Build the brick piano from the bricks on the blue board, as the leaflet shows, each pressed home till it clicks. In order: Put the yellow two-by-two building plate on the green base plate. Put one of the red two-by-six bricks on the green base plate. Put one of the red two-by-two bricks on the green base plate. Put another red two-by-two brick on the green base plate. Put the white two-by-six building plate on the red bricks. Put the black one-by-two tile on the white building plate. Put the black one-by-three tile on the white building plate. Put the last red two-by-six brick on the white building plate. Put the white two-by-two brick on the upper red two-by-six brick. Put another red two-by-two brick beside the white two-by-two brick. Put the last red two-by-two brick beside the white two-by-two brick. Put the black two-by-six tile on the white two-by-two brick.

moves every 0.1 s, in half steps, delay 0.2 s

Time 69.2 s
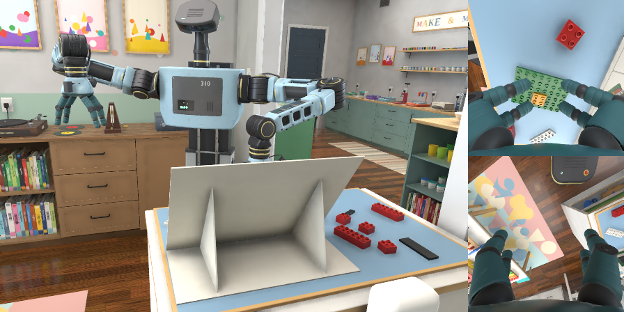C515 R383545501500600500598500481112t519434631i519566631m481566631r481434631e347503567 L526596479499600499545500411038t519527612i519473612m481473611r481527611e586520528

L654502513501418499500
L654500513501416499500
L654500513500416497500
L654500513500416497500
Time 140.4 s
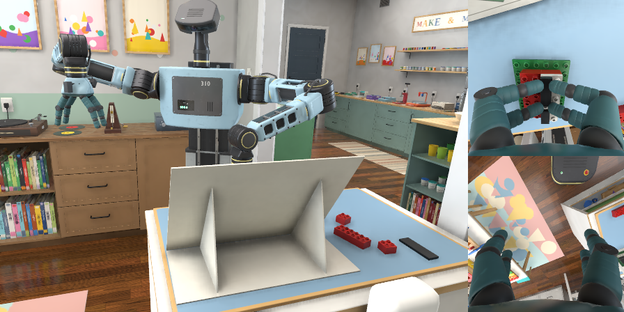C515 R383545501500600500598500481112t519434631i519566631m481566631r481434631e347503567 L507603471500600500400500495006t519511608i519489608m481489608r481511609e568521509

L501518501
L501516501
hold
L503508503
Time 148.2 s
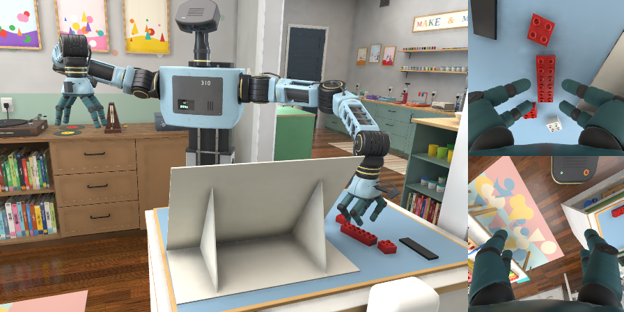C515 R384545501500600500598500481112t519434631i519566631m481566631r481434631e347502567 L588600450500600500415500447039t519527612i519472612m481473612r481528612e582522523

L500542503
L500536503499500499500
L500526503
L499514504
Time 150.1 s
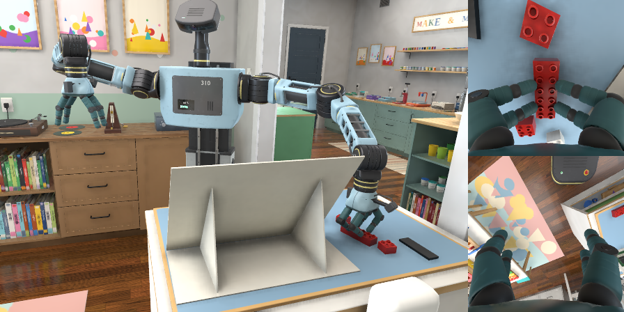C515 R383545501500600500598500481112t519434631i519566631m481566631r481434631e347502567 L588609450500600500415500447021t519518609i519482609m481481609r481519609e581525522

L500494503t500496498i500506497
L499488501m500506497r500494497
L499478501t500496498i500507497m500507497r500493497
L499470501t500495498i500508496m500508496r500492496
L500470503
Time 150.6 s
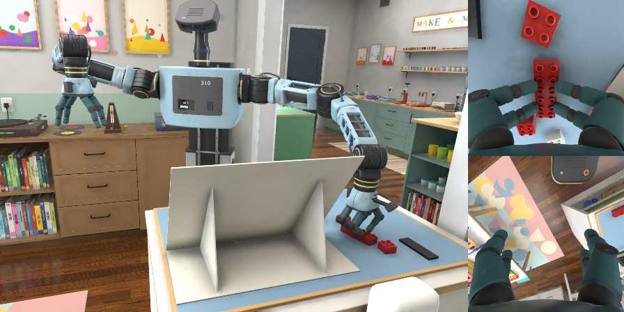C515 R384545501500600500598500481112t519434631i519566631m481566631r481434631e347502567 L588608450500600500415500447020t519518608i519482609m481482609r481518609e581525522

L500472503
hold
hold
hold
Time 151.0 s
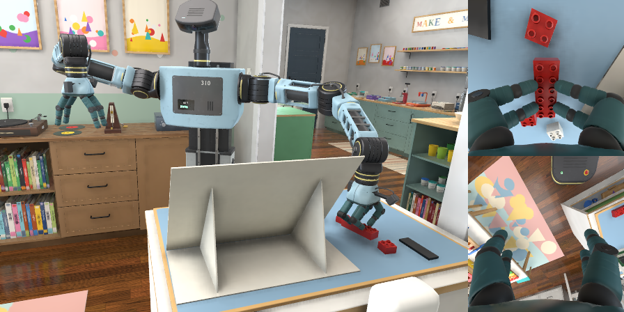C515 R384545501500600500598500481112t519434631i519566631m481566631r481434631e347502567 L588603450500600500415500447020t519518609i519482609m481482609r481518609e582523523

hold
L503478506
L510460513500502500500
L537452533500504500500
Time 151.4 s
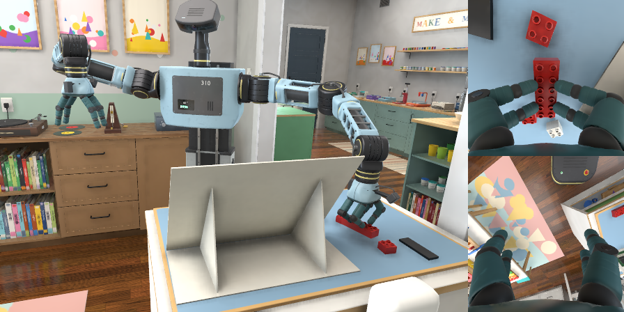C515 R384545501500600500598500481112t519434631i519566631m481566631r481434631e347502567 L588602450500600500415500447020t519518609i519482609m481482609r481518609e583523523

L562460560500508500500
L566474587500512500500
L544486598501516501500
L481496585503520500500
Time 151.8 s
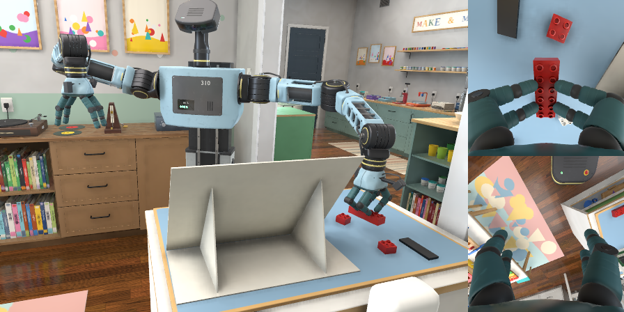C515 R383545501500600500598500481112t519434631i519566631m481566631r481434631e347502567 L597595459501600499413500450020t519518609i519482609m481482609r481518609e589522534

L417498562503522500500
L370498539503522500500
L353498525501522501500
L349498518501524501500
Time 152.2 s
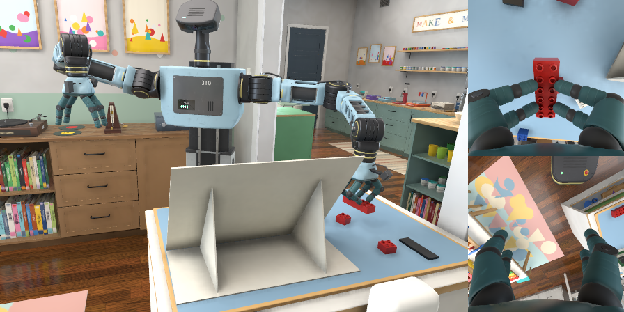C515 R384545501500600500598500481112t519434631i519566631m481566631r481434631e347502567 L587594471501600500408501462020t519518609i519482609m481482609r481518609e593523546

L350500516501524501500
L350500516501524504500
L349500515501524504500
Re501502499 L349500515500524503500e472488431
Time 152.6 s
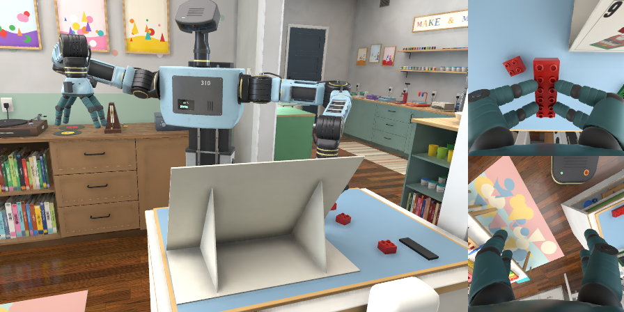C515 R384545501500600500598500481112t519434631i519566631m481566631r481434631e347502567 L562594473501600500403501475020t519518609i519482609m481482609r481518609e592522542

L350500514501522501500
L355500515501518501500
L360502515501516501500
L376504513500514503500
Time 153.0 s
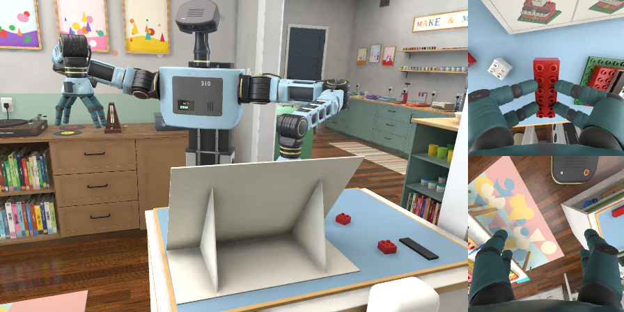C515 R383545501500600500598500481112t519434631i519566631m481566631r481434631e348503567 L535594475501600500401501489020t519518609i519482609m481482609r481518609e586520529

L397506511500510503500
L428512511
L456514508
L477510503
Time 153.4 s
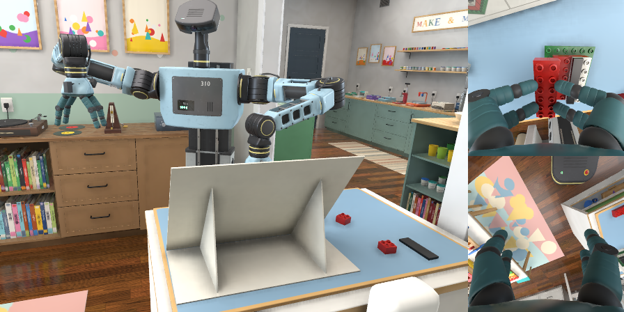C515 R383545501500600500598500481112t519434631i519566631m481566631r481434631e348503567 L517595477501600500400501495020t519518609i519482609m481482609r481518609e578519518

L490506502
L496502501
hold
L500500503
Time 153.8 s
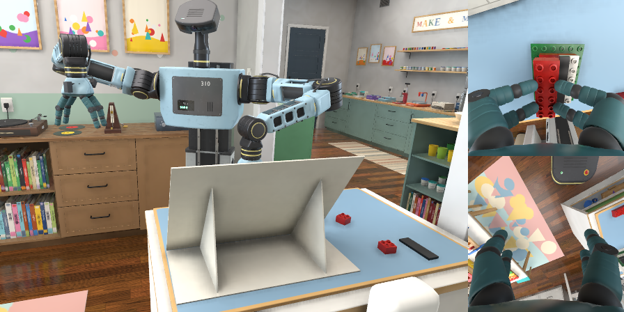C515 R383545501500600500598500481112t519434631i519566631m481566631r481434631e347503567 L513597477500600500400500495020t519518609i519482609m481482609r481518609e576520516

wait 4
L501500501
hold
hold
L501504501
L503510500
L503516500
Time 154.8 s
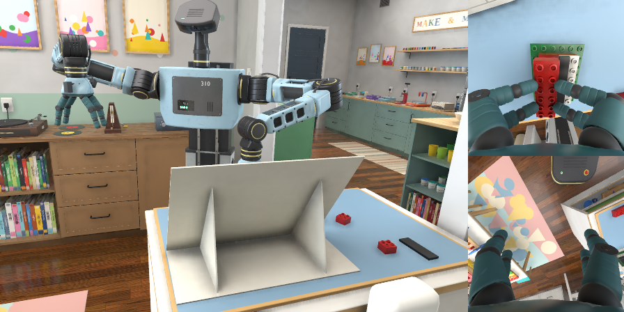C515 R383545501500600500598500481112t519434631i519566631m481566631r481434631e348503567 L514598477500600500400500495020t519518609i519482609m481482609r481518609e576520516

L501516501e494500494
L497512503e493498493
L494508503
L493506502
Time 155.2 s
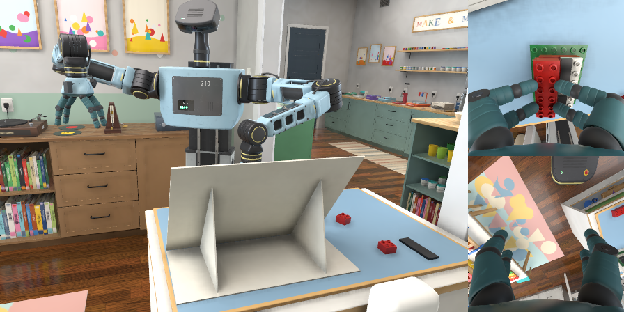C515 R383545501500600500598500481112t519434631i519566631m481566631r481434631e347502567 L514600477500600500400500495020t519518609i519482609m481482609r481518609e575520515

L496504501
L499504501
hold
hold
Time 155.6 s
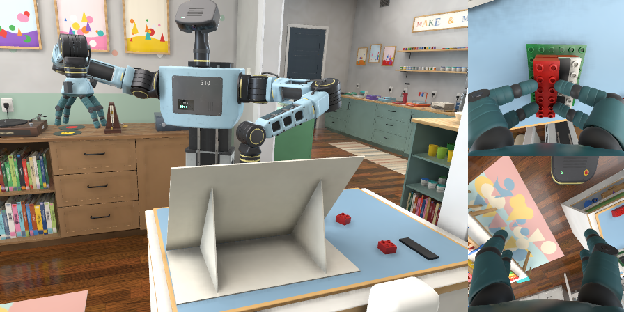C515 R383545501500600500598500481112t519434631i519566631m481566631r481434631e347502567 L513601477500600500400500495020t519518609i519482609m481482609r481518609e575520514

L501500501
L501496501
L500496503
hold
L500500503
L499504501
L499512501
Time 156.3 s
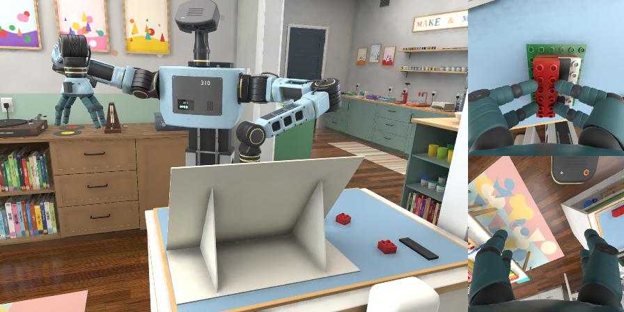C515 R383545501500600500598500481112t519434631i519566631m481566631r481434631e347502567 L513601477500600500400500495020t519518609i519482609m481482609r481518609e575520514

L499518501
L500524503
L500528503
L501534501
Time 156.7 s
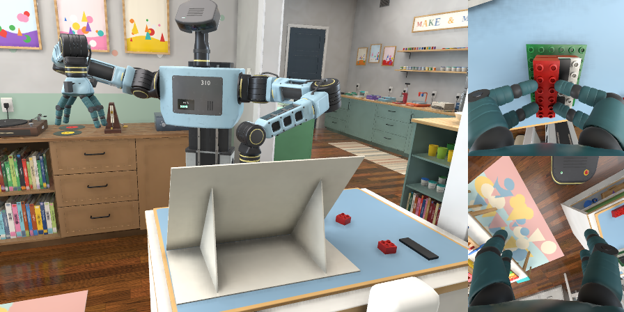C515 R383545501500600500598500481112t519434631i519566631m481566631r481434631e347502567 L513601477500600500400500495020t519518609i519482609m481482609r481518609e574521514

L501538501501502501500
L501534501500502508500
L501532501502500516500
hold
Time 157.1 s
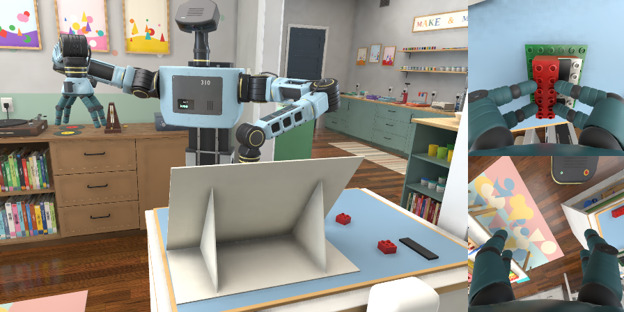C515 R383545501500600500598500481112t519434631i519566631m481566631r481434631e348502567 L513603477499600499400499496020t519517608i519481607m481481607r481518608e575521514

L501530501
L500530503503500486500
L500530503504500470500
L500530503502500472500
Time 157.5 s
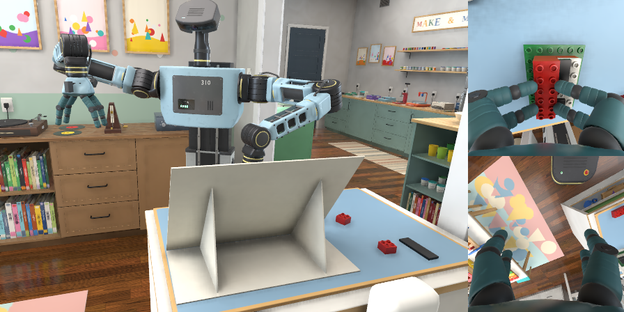C515 R383545502500600500598500481112t519434631i519566631m481566631r481434631e348502567 L513603477493600499400493495020t519518608i519482606m481482606r481518608e576522515

L501528501
L503522503501500501500
L504514501502500513500
L504506501503500514500
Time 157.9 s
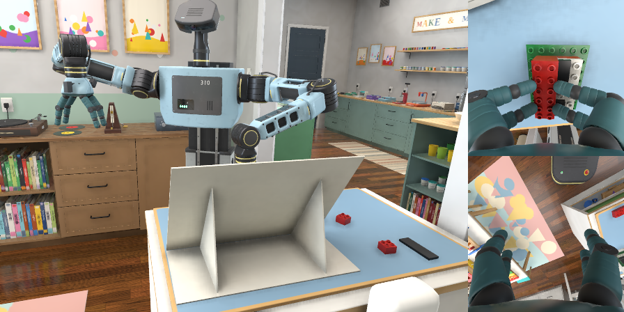C515 R383545501500600500598500481112t519434631i519566631m481566631r481434631e348502567 L512603477507600499400507495020t519517607i519480608m481480608r481517606e572521512

L503502503
L501502501
hold
hold
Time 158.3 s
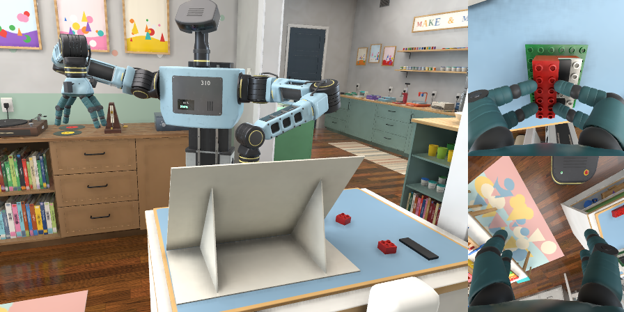C515 R383545501500600500598500481112t519434631i519566631m481566631r481434631e348502567 L513602477500600500400500495020t519518608i519481608m481481609r481518609e574521514

L500500503t500496498i500506497m500506497r500494497
L500498503t500499499i500502499m500502499r500498499
L501496501t500501500i500499500m500499500r500501500
L503490503t500503500i500496500m500496500r500503500
L511480503t500506500i500494500m500494500r500506500
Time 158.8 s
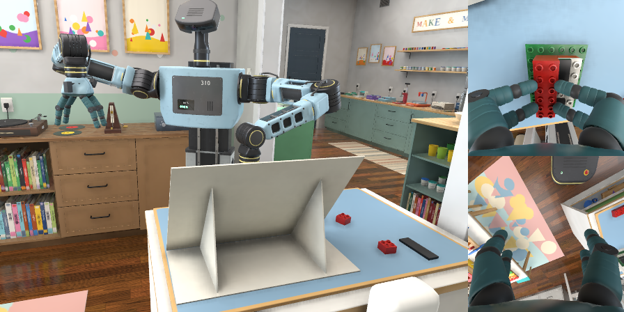C515 R383545501500600500598500481112t519434631i519566631m481566631r481434631e347502567 L513602477500600501400500495020t519518609i519482609m481482609r481518609e574521514

L528472502500494500500t500508503i500492503m500492503r500508503
L564472500500474500500
L600478500500450500500r500504502
L629488502500426500500
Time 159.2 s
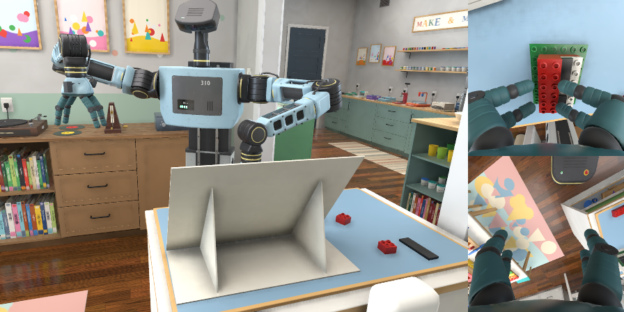C515 R383545501500600500598500481112t519434631i519566631m481566631r481434631e347502567 L516599477500600501400500493034t519525610i519475610m481475610r481524610e578520518

L641496504499410499500
L644500504500406497500r500501500
L640502502500410497500
L624504501501426499500
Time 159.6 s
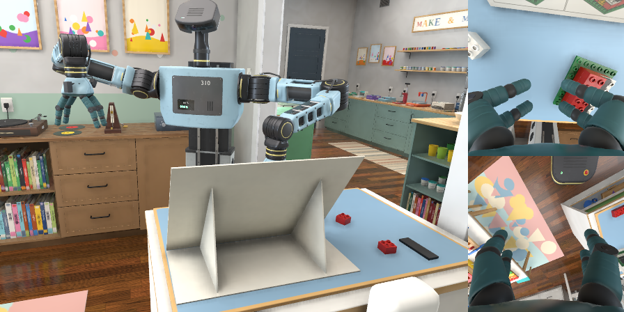C515 R384545501500600500598500481112t519434631i519566631m481566631r481434631e347502567 L538596477499600500413499450038t519527612i519473612m481473612r481527611e589522534

L603508500501446499500
L572512500500468497500
L544516501
L520512503
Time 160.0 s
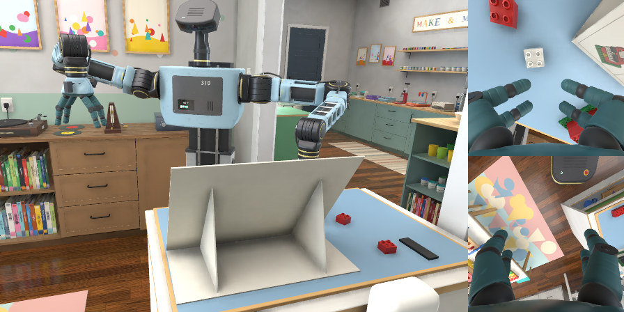C515 R384545501500600500598500481112t519434631i519566631m481566631r481434631e347502567 L559597477499600500442500419038t519527612i519473612m481473612r481527611e592523544

hold
L501502501
L500500503
hold
